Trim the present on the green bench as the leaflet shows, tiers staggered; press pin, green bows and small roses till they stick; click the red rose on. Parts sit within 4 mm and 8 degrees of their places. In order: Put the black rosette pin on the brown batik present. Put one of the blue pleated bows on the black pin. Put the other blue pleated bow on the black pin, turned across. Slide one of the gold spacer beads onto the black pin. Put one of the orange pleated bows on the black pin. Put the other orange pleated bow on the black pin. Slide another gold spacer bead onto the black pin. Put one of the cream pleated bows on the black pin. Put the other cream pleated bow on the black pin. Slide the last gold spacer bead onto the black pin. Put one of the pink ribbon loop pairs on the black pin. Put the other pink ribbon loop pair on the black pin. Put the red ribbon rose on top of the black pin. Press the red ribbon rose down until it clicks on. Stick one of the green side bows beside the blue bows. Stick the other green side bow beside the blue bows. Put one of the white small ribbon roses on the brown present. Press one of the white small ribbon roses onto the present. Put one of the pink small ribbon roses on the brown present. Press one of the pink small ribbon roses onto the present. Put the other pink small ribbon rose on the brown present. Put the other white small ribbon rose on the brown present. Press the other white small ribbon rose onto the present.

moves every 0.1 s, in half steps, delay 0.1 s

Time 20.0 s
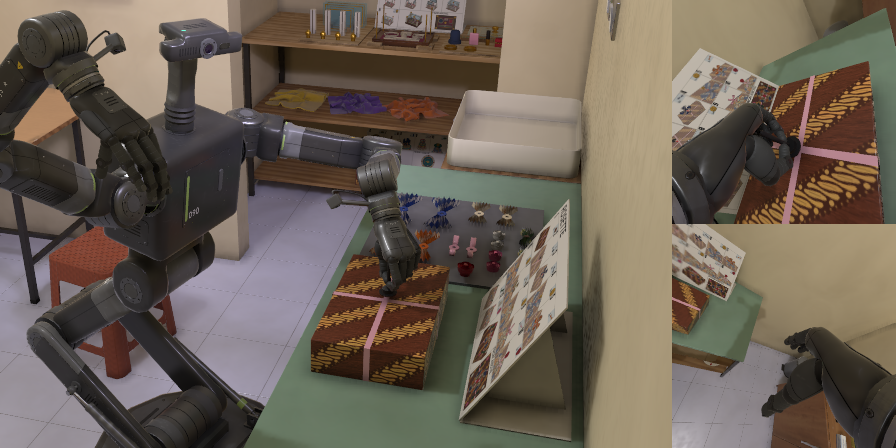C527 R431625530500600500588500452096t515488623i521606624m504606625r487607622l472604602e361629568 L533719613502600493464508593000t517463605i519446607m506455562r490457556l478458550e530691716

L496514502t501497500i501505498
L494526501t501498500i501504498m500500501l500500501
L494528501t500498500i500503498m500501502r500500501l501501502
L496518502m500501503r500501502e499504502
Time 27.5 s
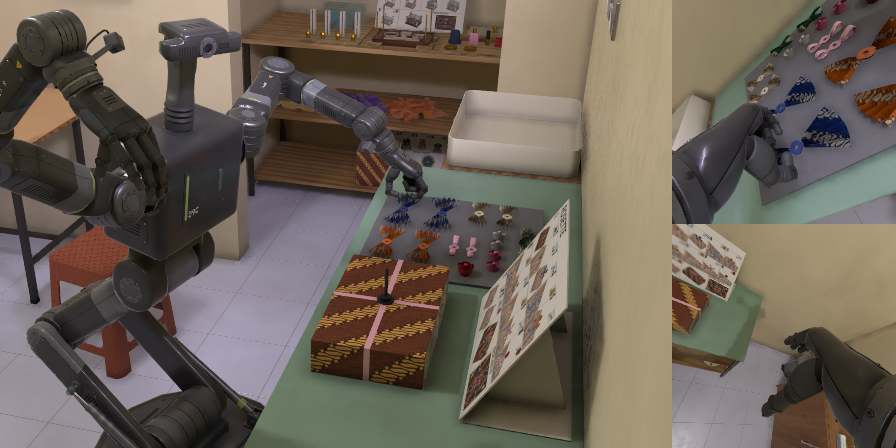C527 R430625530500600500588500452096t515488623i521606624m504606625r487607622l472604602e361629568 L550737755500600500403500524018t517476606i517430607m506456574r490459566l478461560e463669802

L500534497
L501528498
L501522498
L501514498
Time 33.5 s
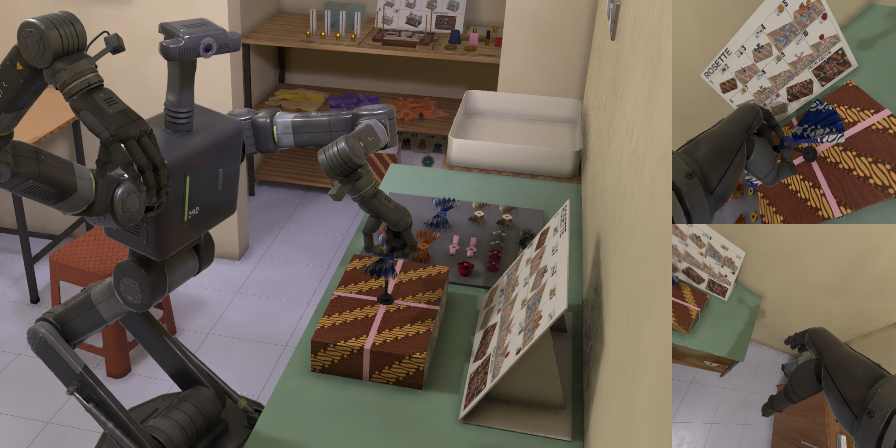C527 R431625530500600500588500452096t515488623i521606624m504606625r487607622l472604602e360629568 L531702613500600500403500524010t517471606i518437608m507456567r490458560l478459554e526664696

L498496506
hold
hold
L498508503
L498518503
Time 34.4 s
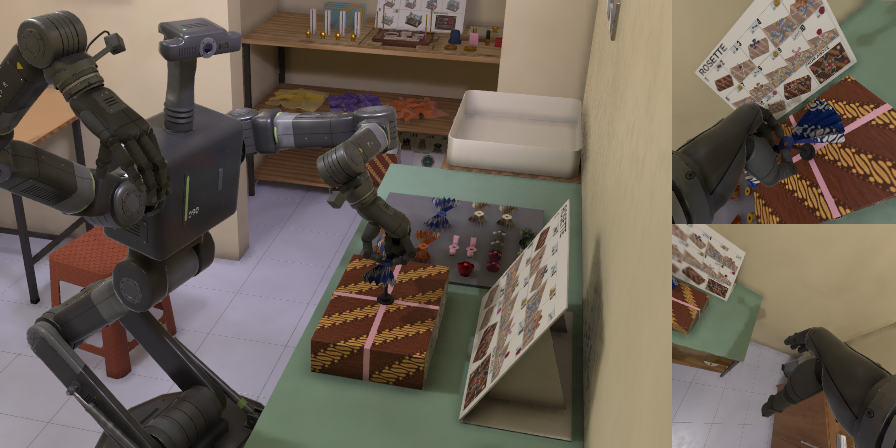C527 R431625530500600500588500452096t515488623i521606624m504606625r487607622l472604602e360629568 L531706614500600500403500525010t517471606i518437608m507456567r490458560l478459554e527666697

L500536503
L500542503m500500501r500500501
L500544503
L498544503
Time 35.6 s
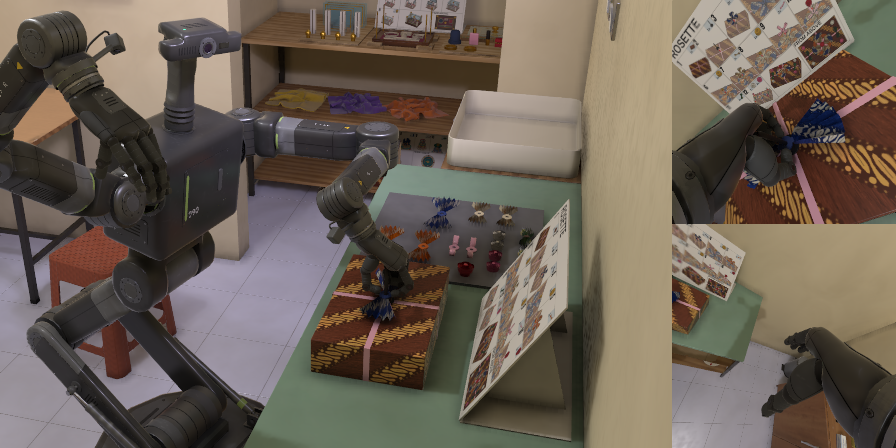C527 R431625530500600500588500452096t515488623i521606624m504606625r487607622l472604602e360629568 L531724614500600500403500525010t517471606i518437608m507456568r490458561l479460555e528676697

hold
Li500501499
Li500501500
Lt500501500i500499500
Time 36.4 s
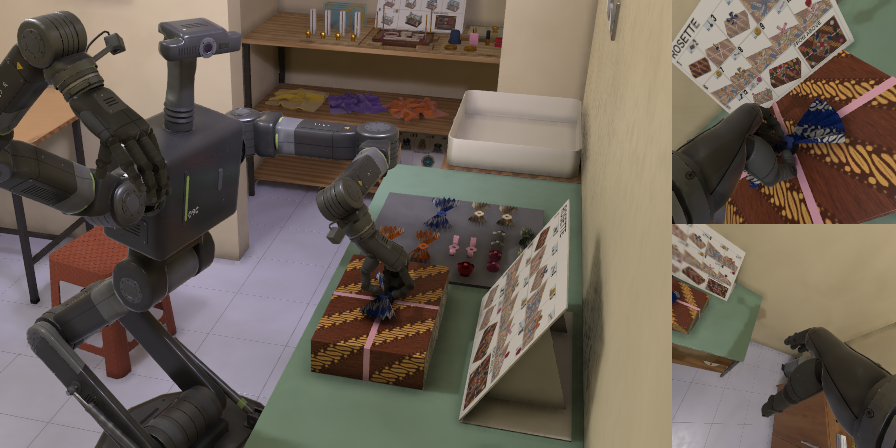C527 R431625530500600500588500452096t515488623i521606624m504606625r487607622l472604602e360629568 L531724614500600500403500525014t517474606i518434608m507456569r490458561l479460555e528676697

Lm500501504r500500502
L500488503m500500503r500500502l500500502e500486497
L500470503m500500502
L500442503
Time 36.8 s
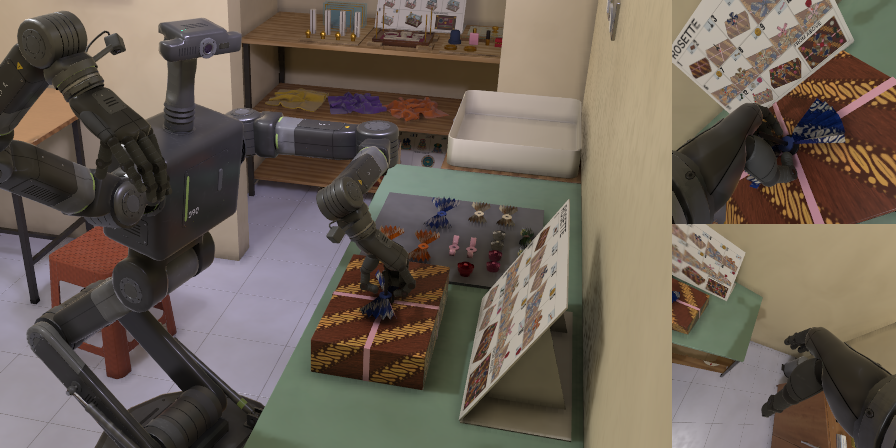C527 R431625530500600500588500452096t515488623i521606624m504606625r487607622l472604602e360629568 L531723614500600500403500525018t517476606i517431608m507457573r490458564l479461558e528675697

L498416503r500501501l500500501
L506410522
L516426555r500501501
L530450593e515474586
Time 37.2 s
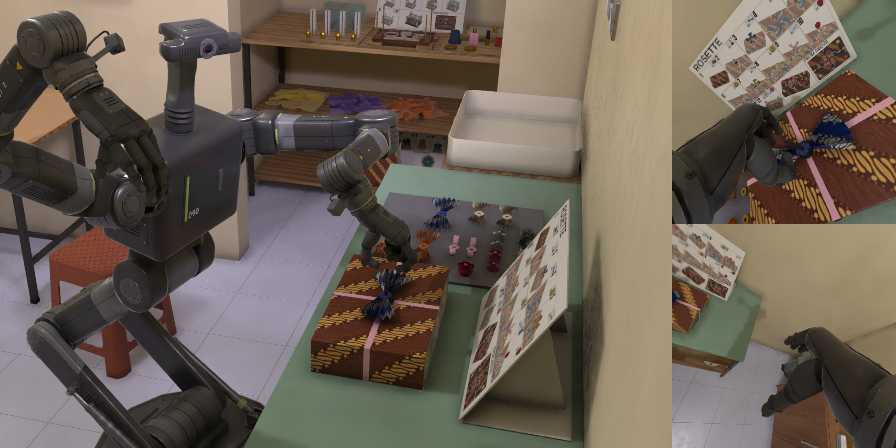C527 R431625530500600500588500452096t515488623i521606624m504606625r487607622l472604602e361629568 L532709616500600500403500525018t517476606i517431608m507457574r490459565l478461559e528668698

L538472616e516488612
L541488629500498500500e510500626
L541496631e502512630
L538500629e491512631
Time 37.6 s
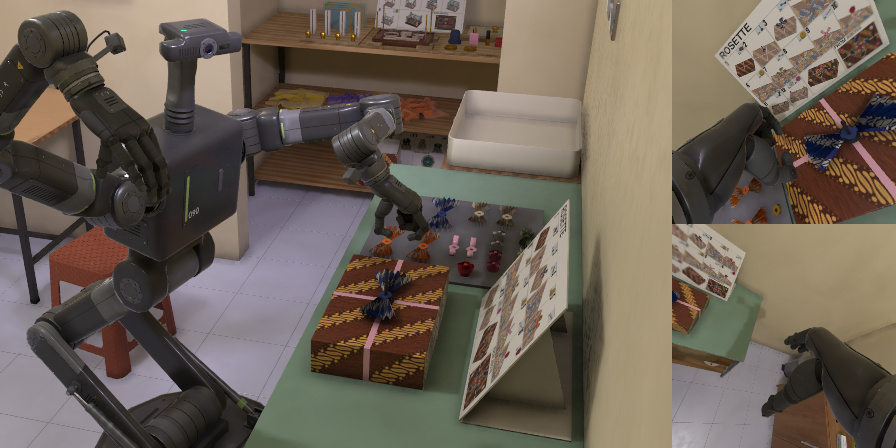C527 R431625530500600500588500452096t515488623i521606624m504606625r487607622l472604602e361629568 L539704639500600500403500524018t517476606i517431608m507457574r490460566l478461559e531666719

L539502627e481516631
L540500630e470514630
L542502630
L542504630
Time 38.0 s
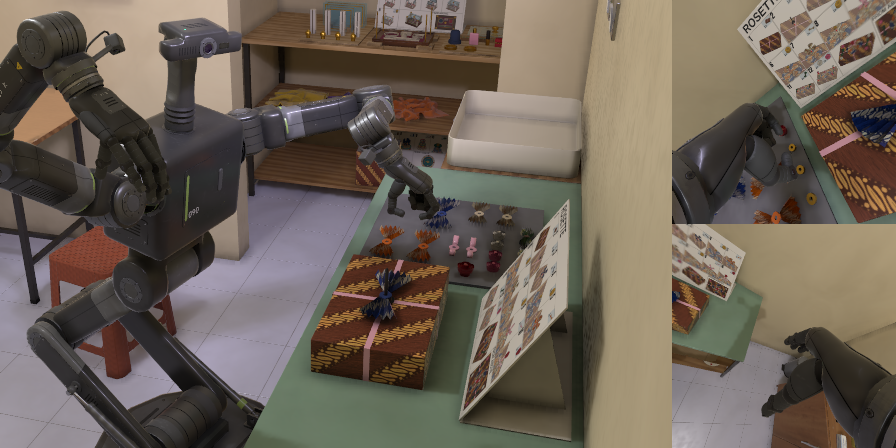C527 R431625530500600500588500452096t515488623i521606624m504606625r487607622l472604602e360629568 L547704664500600500403500524018t517476606i517431608m507457574r490460566l478461559e527669745

L541506629
L541508629
L541510629
L540512626
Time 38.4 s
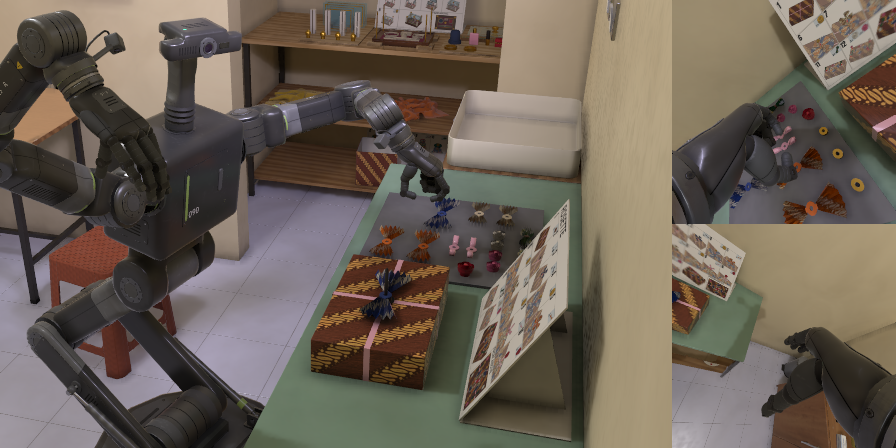C527 R431625530500600500588500452096t515488623i521606624m504606625r487607622l472604602e360629568 L556706689500600500403500524018t517476606i517431608m507457574r490460566l478461559e516673769

L540512626
L542518627
L540522626
L539530625
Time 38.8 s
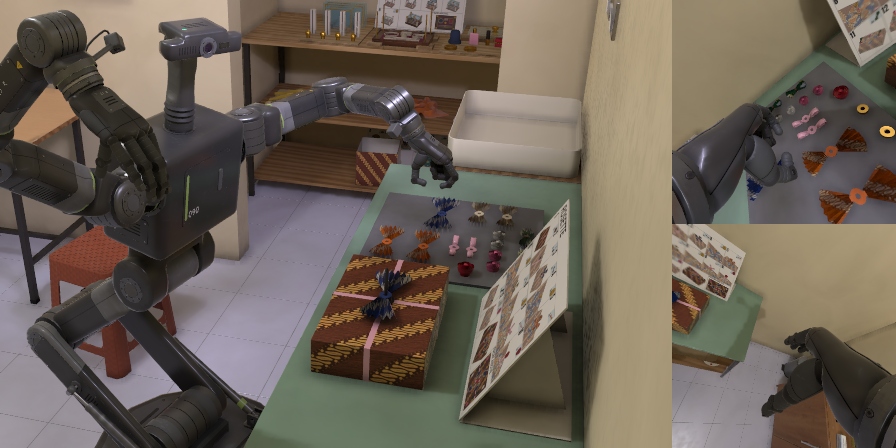C527 R431625530500600500588500452096t515488623i521606624m504606625r487607622l472604602e360629568 L564709714500600500403500524018t517476606i517431608m507457574r490460566l478461559e502676785

L540534620
L539544617
L536556612e458504526
L530568593e470506517
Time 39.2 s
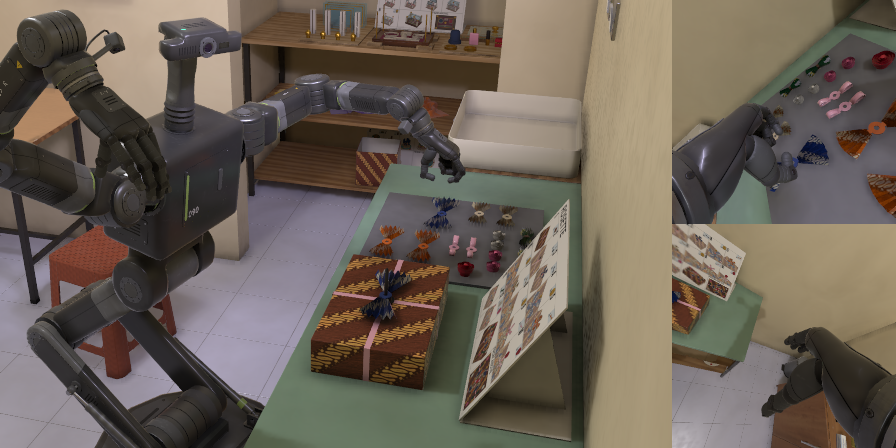C527 R431625530500600500588500452096t515488623i521606624m504606625r487607622l472604602e360629568 L572717738500600500403500524018t517476606i517431608m507457574r490460566l478461559e489677793

L521574566e482506511
L512570537
L505556516
L502536504
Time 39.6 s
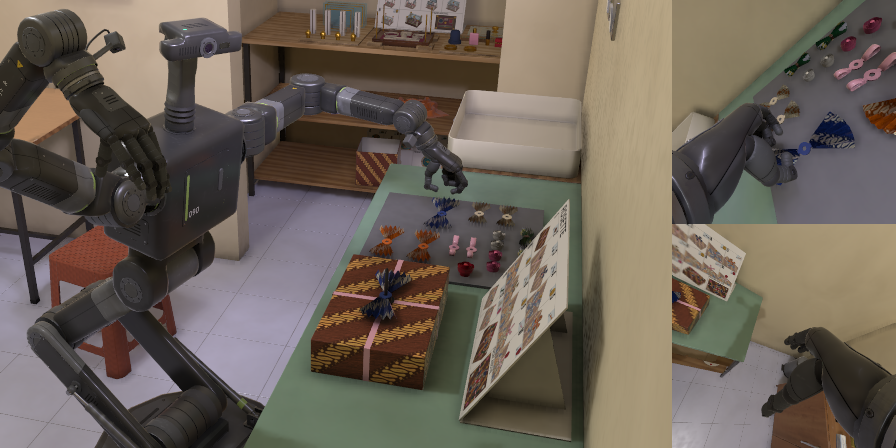C527 R431624531500600500588500452096t515488623i521606624m504606625r487607622l472604602e360629568 L576731750500600500403500524018t517476606i517431608m507457574r490460566l478461559e485678796

L501516498
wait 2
L498500499
hold
L497510490
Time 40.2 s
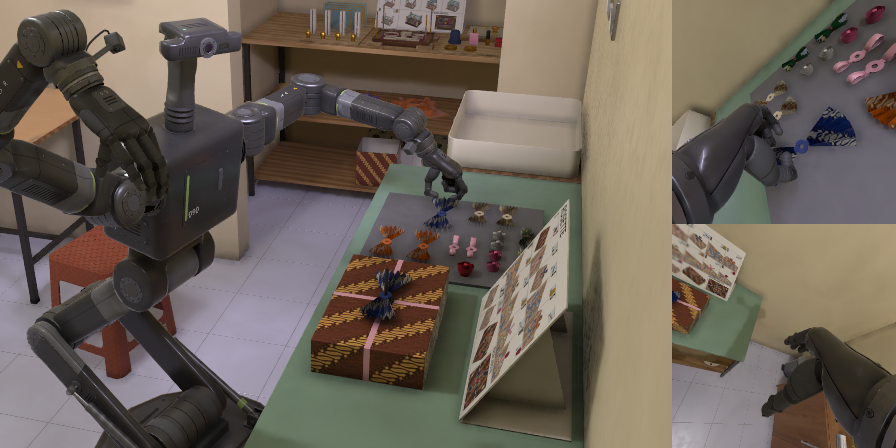C527 R431625530500600500588500452096t515488623i521606624m504606625r487607622l472604602e360629568 L576734750500600500403500524018t517476606i517431608m507457574r490460566l478461559e485678795

L495518484
L494530485
L498534493
L500534497
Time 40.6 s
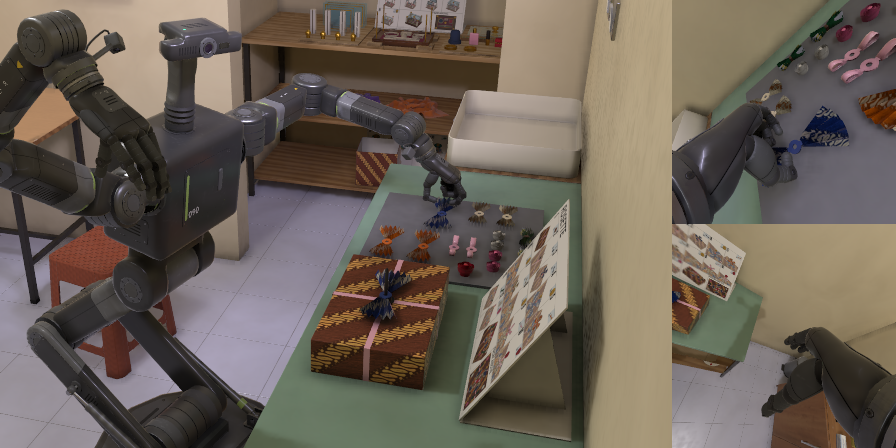C527 R431625530500600500588500452096t515488623i521606624m504606625r487607622l472604602e360629568 L575738748500600500403500524018t517476606i517431608m507457574r490460566l478461559e485678795

L500528500
L500520500
L500514500
hold
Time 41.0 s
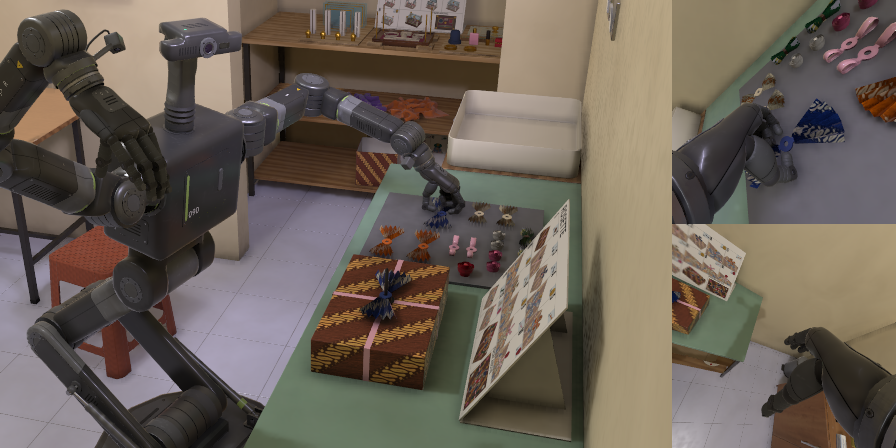C527 R431625530500600500588500452096t515488623i521606624m504606625r487607622l472604602e360629568 L575743748500600500403500524018t517476606i517431608m507457574r490460566l478461559e486678795

hold
hold
Lt501495501i501504501
hold
Lt501496500i501505500
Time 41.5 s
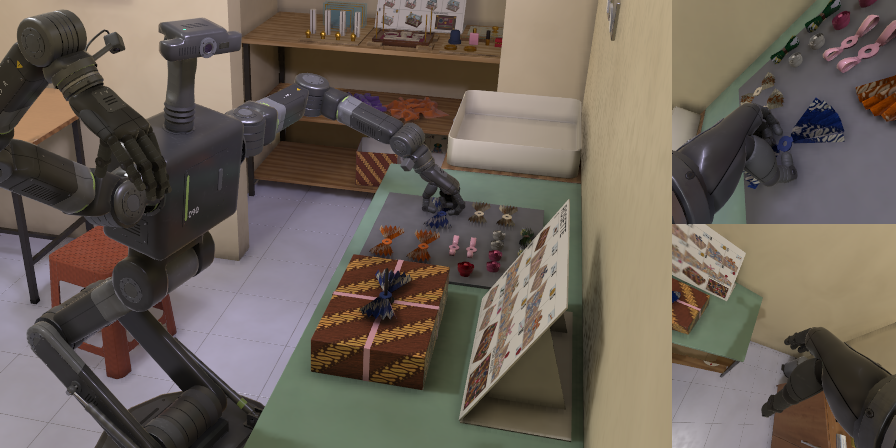C527 R431625530500600500588500452096t515488623i521606624m504606625r487607622l472604602e360629568 L575744748500600500403500524016t517475606i517432607m507457574r490460566l478461559e486678795

Lt500498500i500505500
Lt500498500
Lt500502500i500501500
Lt500499499i500502499m500500498r500500499l501500499
Li500503498m500500497r500500497l501500497
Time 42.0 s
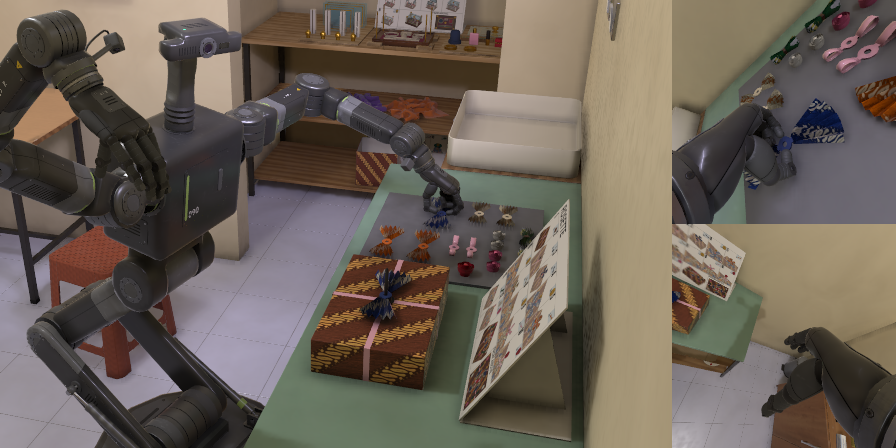C527 R431625530500600500588500452096t515488623i521606624m504606625r487607622l472604602e360629568 L575744748500600500403500524011t517472606i518436608m507457574r490460566l478461559e486678795

L500502500t501496499i501504499m500500497
Lm500500497r500500497
L500494500t500497499m500500497r500500497l500500498
L501480498m500500497l500500498
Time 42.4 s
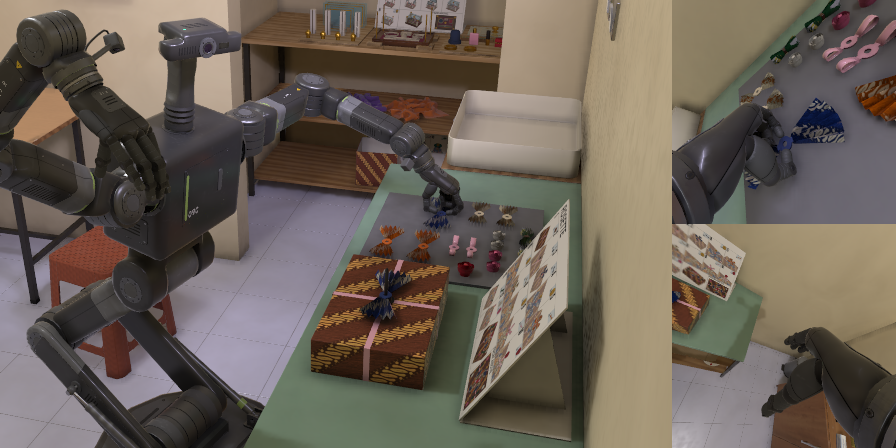C527 R430625530500600500588500452096t515488623i521606624m504606625r487607622l472604602e360629568 L575744748500600500403500524010t518472606i518436607m507457570r490460562l479461556e486678795

L501456496500502500500m500500497r500499498l500499498
L498430489500510500500
L492412477500518500500t500497498i500505498m500500497r499499498l500499498
L487402460500528500500
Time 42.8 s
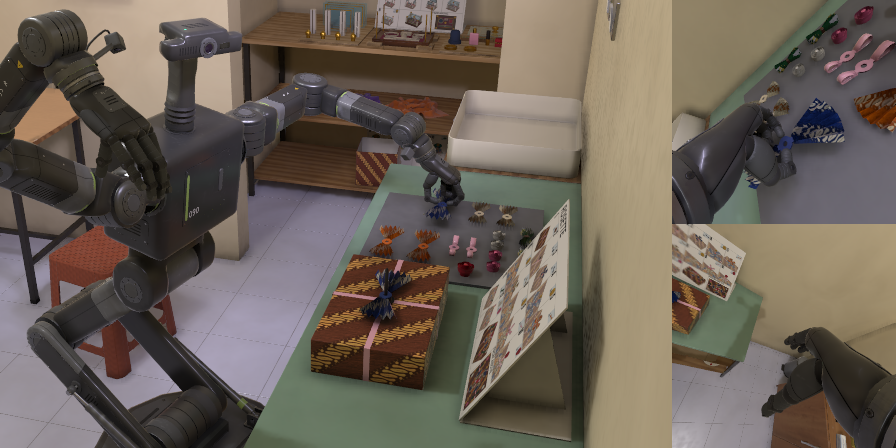C527 R431625530500600500588500452096t515488623i521606624m504606625r487607622l472604602e360629568 L575735747500600500404500528010t518471607i518436608m507457566r491459560l479459554e485678795

L482404444500532500500m500499498r500499497l500499498
L478412426500534500500
L473424412502534501500
L471432403502536501500m500499499r499499499l500500499
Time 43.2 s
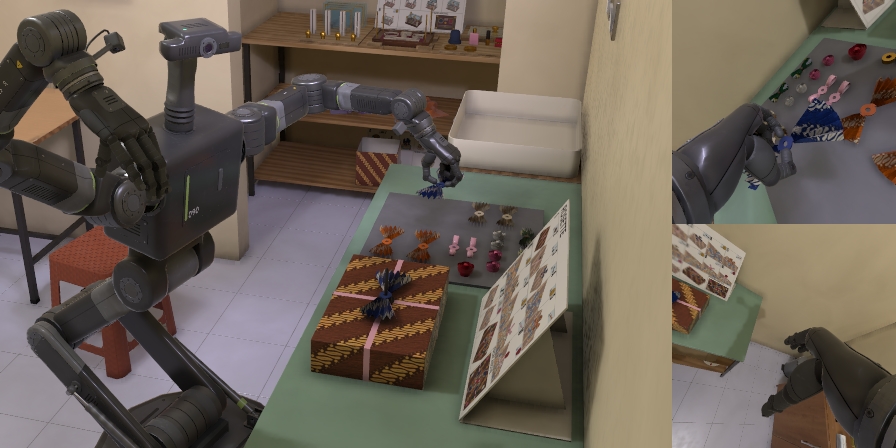C527 R431624530500600500588500452096t515488623i521606624m504606625r487607622l472604602e360629568 L571717735500600500412500548010t518471607i518436608m507456564r490458557l478458552e487677794

L469444399499534502500
L467452395499534502500
L466460392499534502500
L466464389500534500500e557486458
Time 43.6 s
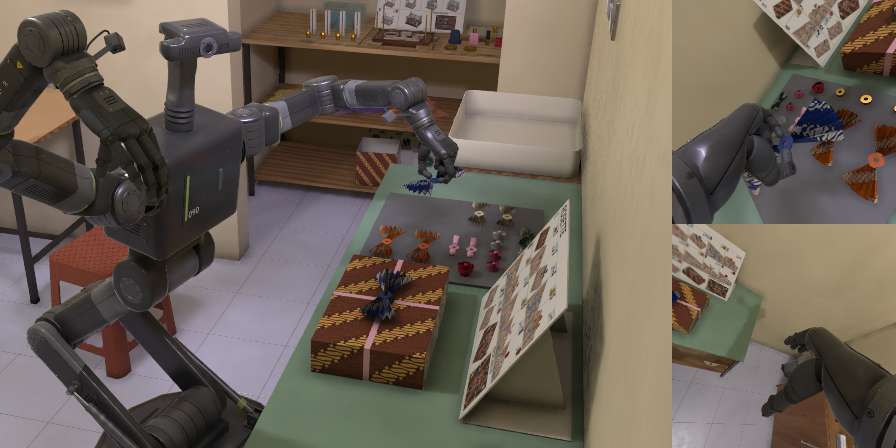C527 R431625530500600500588500452096t515488623i521606624m504606625r487607622l472604602e361629568 L564706715500600500426500567010t518471607i518436608m507455563r489457556l478458551e496677789

L464470388500534500500e557480455
L464474388500534500500
L464480388499534502500t499499499i501504498
L466480389499534502500t499500499i501503498m500501502r500500502l501500502
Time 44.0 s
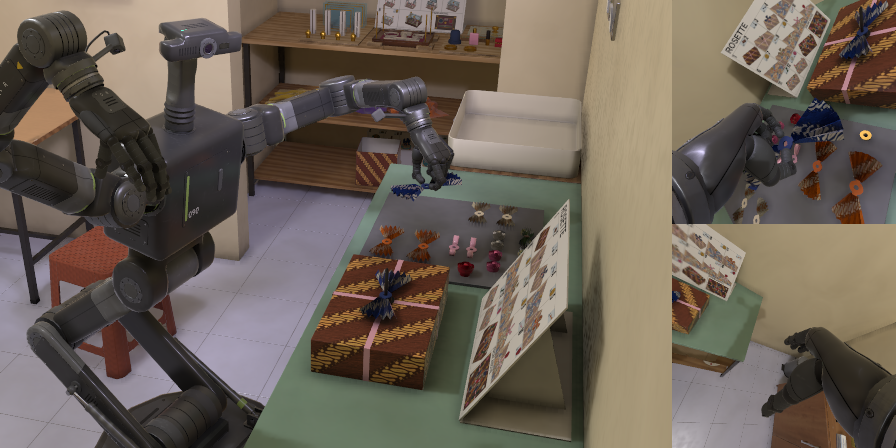C527 R431625530500600500588500452096t515488623i521606624m504606625r487607622l472604602e361629568 L557700693500600501444499583010t518471607i518436608m507455563r489457556l478458551e507674780

L464484388499534502500m500501503r500501503l501501502
L464486388498534499500m500501503l501501503
L463490387498534499500m500500503r500501502e550484417
L464490388498534499500e546486412
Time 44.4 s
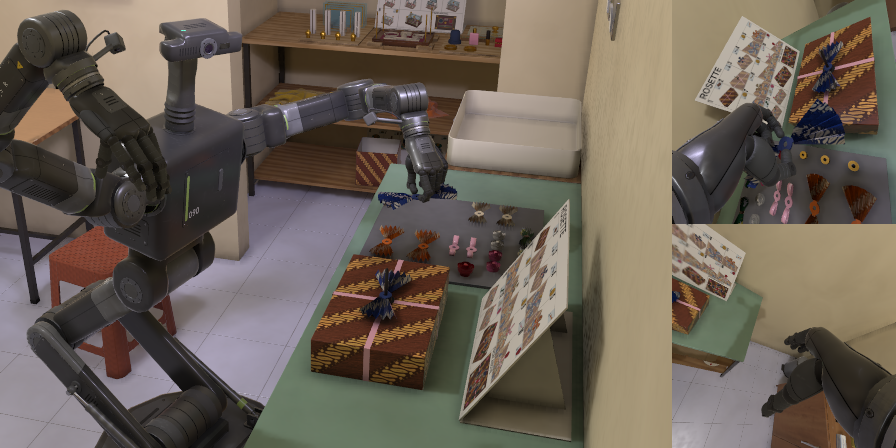C527 R431625530500600500588500452096t515488623i521606624m504606625r487607622l472604602e361629568 L550697670500600500465499594010t517472606i518437607m507456566r490458559l479459554e518671766

L463490387500534500500e543486407
L463494389499532502500e537490405
L463496389499532502500e531490398
L463496389498534499500e525496396
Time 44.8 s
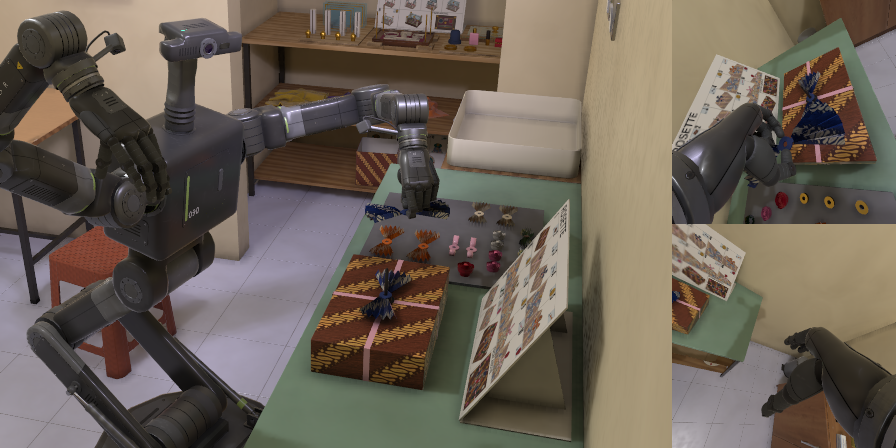C527 R431625530500600500588500452096t515488623i521606624m504606625r487607622l472604602e360629568 L543696647499600501487499599011t517472606i518437607m507456568r490459560l479460554e527669747

L463498387498534499500e519498392
L463500389498534499500t500498499i500503499e512498388
L465504396498534499500m500500499r500500499
L469510412498530499500t500497499i500504499m500500498r500499498l500500499
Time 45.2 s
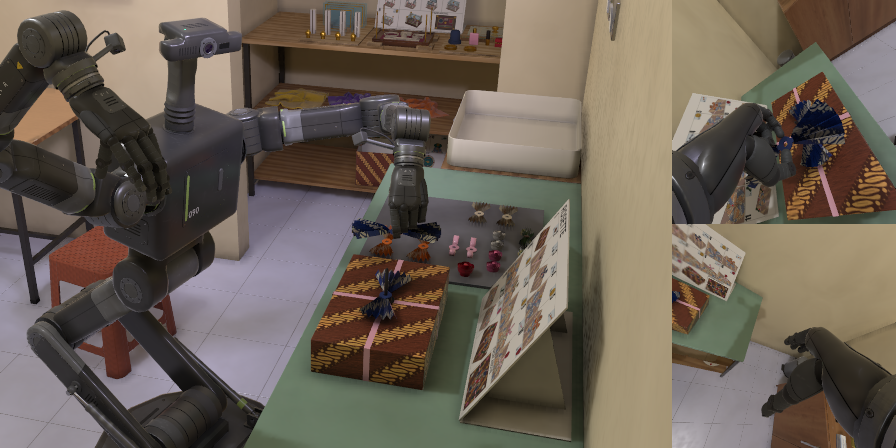C527 R431625530500600500588500452096t515488623i521606624m504606625r487607622l472604602e360629568 L536696627500600501508499600011t517472606i518437607m507456568r490459560l479460554e531667725

L477518435497522500500i501505498m500500497l500499498
L488528466499512502500t500497498m500500497r500499498
L496526492r500499498l500499498
L500514503t500498498i501504498
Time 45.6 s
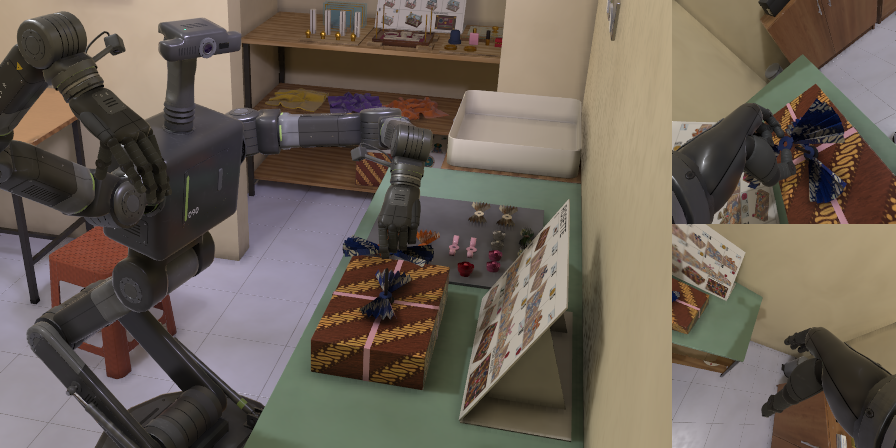C527 R431625530500600500588500452096t515488623i521606624m504606625r487607622l472604602e360629568 L531701613499600501524500597010t517471607i518437608m507456564r490458558l478459552e530670711

Lt500500499i500503499m500500501r500500501l501501501
L500498503498500499500m500500502r500501502l501501502
L499498502m500500503r500501502
Lr500501502l500500502
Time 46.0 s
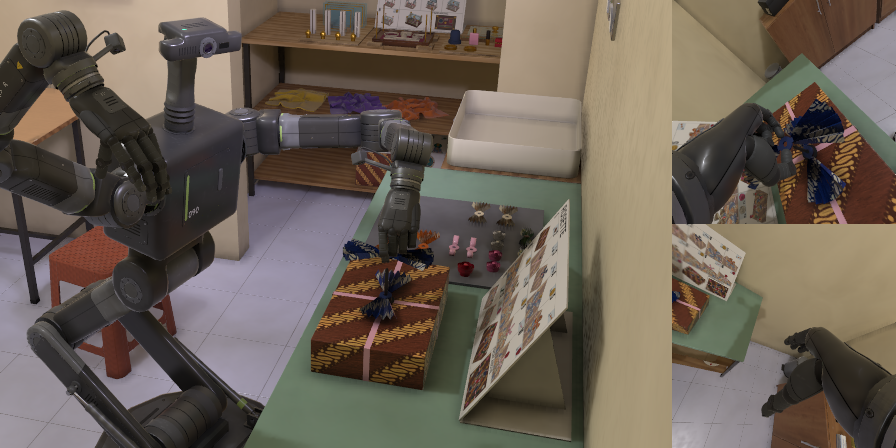C527 R431625530500600500588500452096t515488623i521606624m504606625r487607622l472604602e360629568 L531702613500600500525500597010t517472606i518437608m507456565r490458559l479459553e531671711

L499506502500502500500
L499518502
L499526502500502500500
L499528502
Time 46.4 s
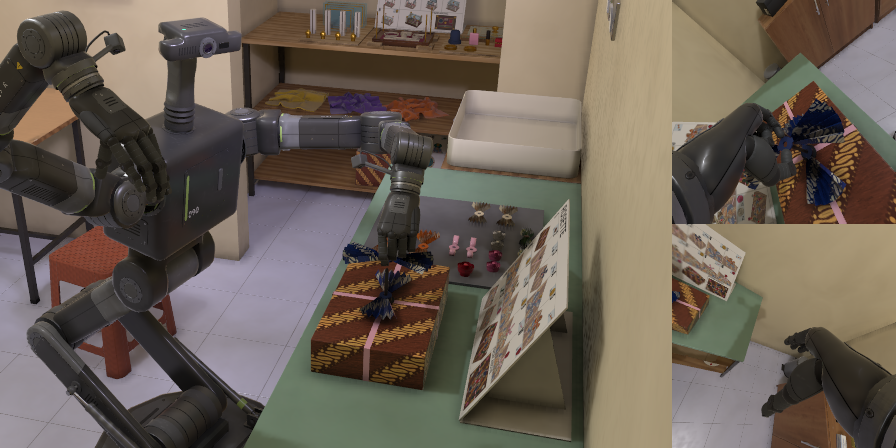C527 R431625530500600500588500452096t515488623i521606624m504606625r487607622l472604602e360629568 L531704613500600500525500597011t517472606i518437608m507456567r490459560l478459555e531672710

L499532502e502510501
L499534502m500501501
L499542502l501501500
L498548503m500500501
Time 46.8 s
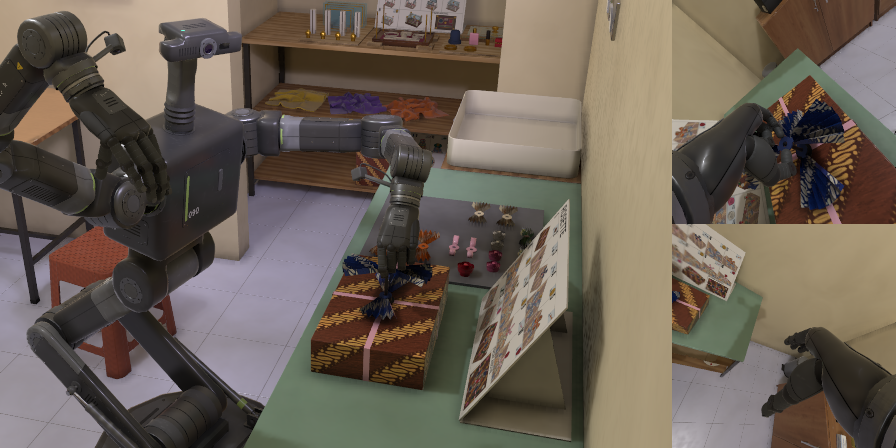C527 R431625530500600500588500452096t515488623i521606624m504606625r487607622l472604602e360629568 L531711613500600500526500597010t517472606i518437608m507456568r490459560l478459555e531675711

L499548504r500500501
L500540503
L499530502
L499518502l500500501
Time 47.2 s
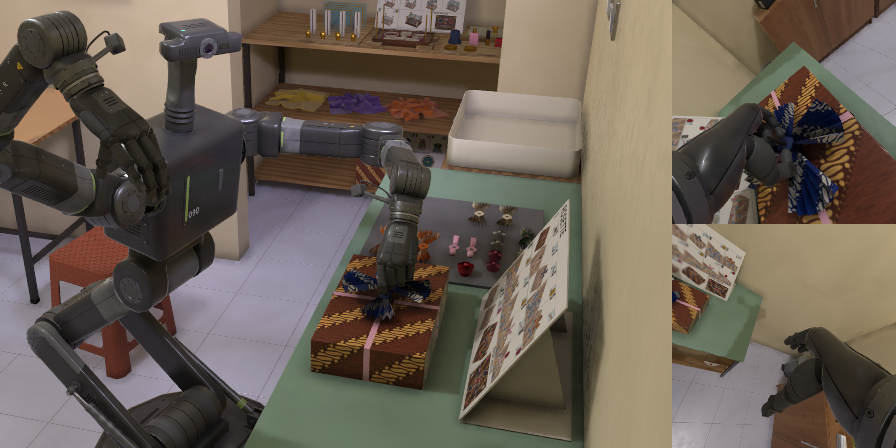C527 R431625530500600500588500452096t515488623i521606624m504606625r487607622l472604602e360629568 L531720613500600500526500597010t517472606i518437608m507456568r490459561l479460555e531680712

L498508503
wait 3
Li500501499
Li500501500
Lt500501500i500499500
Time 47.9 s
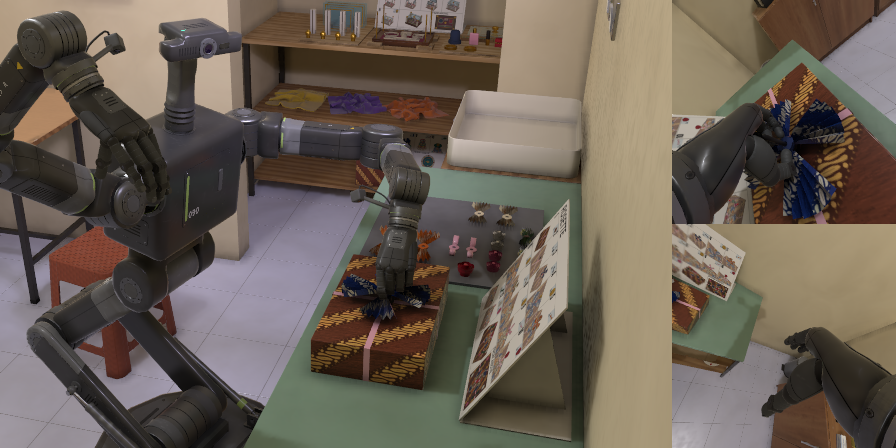C527 R431625530500600500588500452096t515488623i521606624m504606625r487607622l472604602e360629568 L531723613500600500526500597010t517472606i518437608m507456568r490459561l478460556e531682712

Lt500502500i500498500
Lt500503501i500497500
Lt499504501i499497500
Lt499504500i499497500
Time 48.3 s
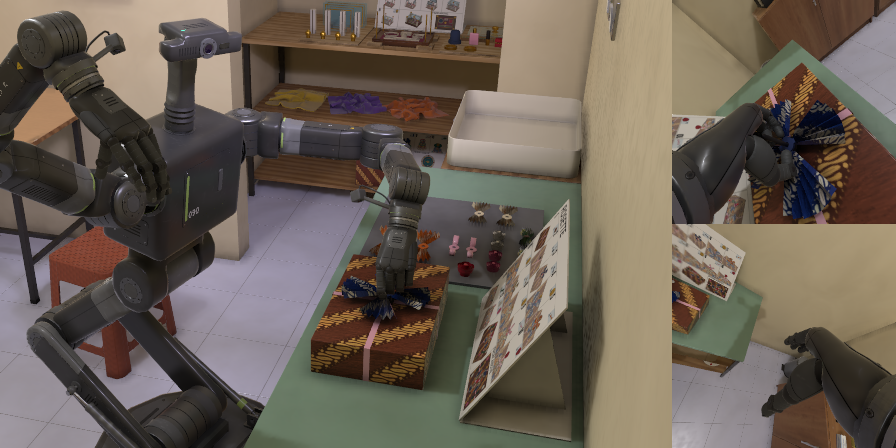C527 R431625530500600500588500452096t515488623i521606624m504606625r487607622l472604602e360629568 L531722613500600500526500597013t517473606i518435608m507456568r490459561l478460556e531682712

L500498503
L500488503
L500466503i500498500
L499436502500494500500t501499500m500500502r500500501l500500501e500460500
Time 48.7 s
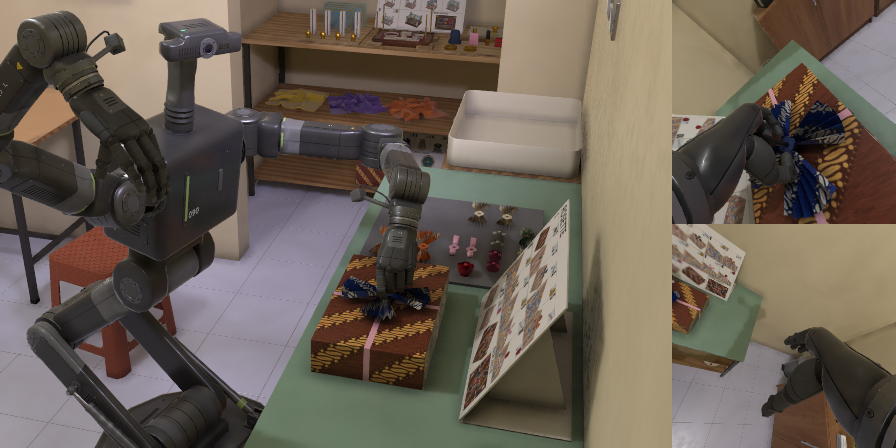C527 R431625530500600500588500452096t515488623i521606624m504606625r487607622l472604602e360629568 L531722613500600500526500597018t516477606i517433608m507456568r490459561l478460556e531682712

L499408502500480500500t501498500m500500504r500500502l500500502
L498404529500466500500m500500504r500501503l501501502
L499422577500458500500m500500503r500501503l501501502
L502454620500454500500t500499500m500500502r500500502l500500502
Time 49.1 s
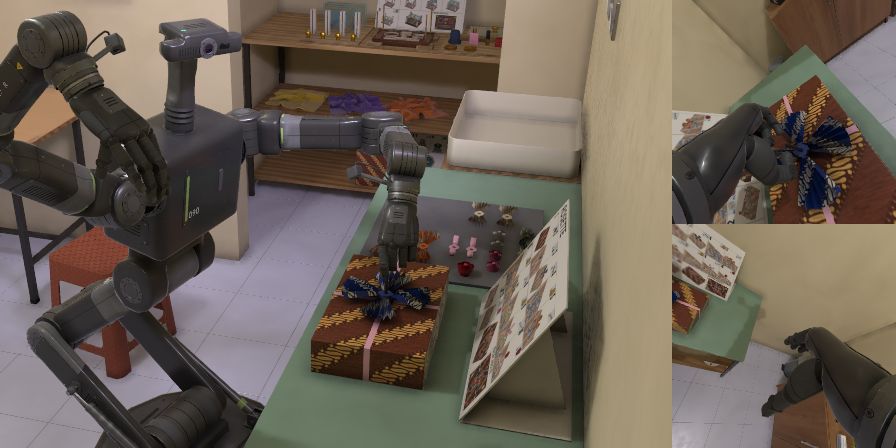C527 R431625530500600500588500452096t515488623i521606624m504606625r487607622l472604602e360629568 L531707614500600500514500599017t517476606i517431608m507456572r490459563l478461557e531672714

L503482642500454500500r500500502e487482640
L502502644500454500500l500500501e475492639
L500514643500454500500e464502638
L500526640502454501500e453510635
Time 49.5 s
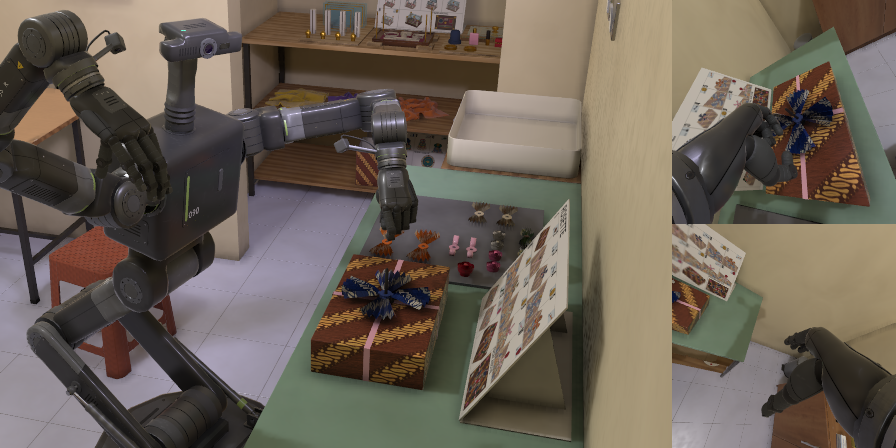C527 R431625530500600500588500452096t515488623i521606624m504606625r487607622l472604602e361629568 L532702639500600500483500599016t517475606i517431608m507456574r490460566l478461559e529668740

L499542637502456501500
L500562626502456501500
L500586613502454501500
L499598587502454501500
